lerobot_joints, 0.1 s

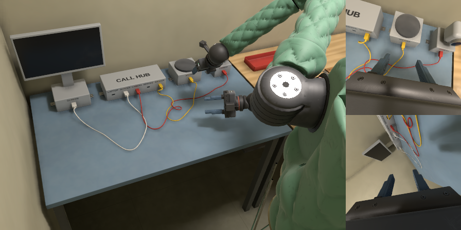R joints 59 6 -100 102 -117 4 103, 449 432 122, -18 97 -16, -32 -21 -92, 50. L joints 114 -20 141 127 152 41 -107, 651 490 160, 49 33 -80, 57 -82 1, 70. Torso joints 745. Base. Camera -611 412 1042, 72 11 -69, 20 -98 5
{"right_j1.pos": 58.5, "right_j2.pos": 6.2, "right_j3.pos": -99.7, "right_j4.pos": 101.6, "right_j5.pos": -116.6, "right_j6.pos": 4.2, "right_j7.pos": 103.2, "right_grip.pos": 45, "left_j1.pos": 114.0, "left_j2.pos": -20.3, "left_j3.pos": 141.0, "left_j4.pos": 126.9, "left_j5.pos": 151.9, "left_j6.pos": 40.9, "left_j7.pos": -107.0, "left_grip.pos": 64, "t1.pos": 745.4, "forward.pos": 0.0, "left.pos": 0.0, "turn_left.pos": 0.0}

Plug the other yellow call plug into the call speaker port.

{"done": true}
